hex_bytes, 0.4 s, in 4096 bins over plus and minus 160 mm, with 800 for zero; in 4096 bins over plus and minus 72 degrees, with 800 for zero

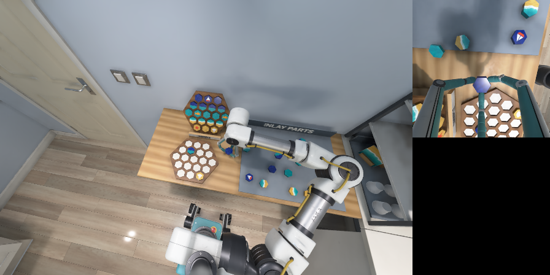R 123 790 343, 1 100 -1, -60 0 -80, 35, tips 0 -22 199, 21 12 199, -22 13 199. Base. Camera 877, 0 88 47, 100 0 0

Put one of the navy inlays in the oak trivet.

36190489D7FD7FC84BE2B800800800800800800800800800800800800
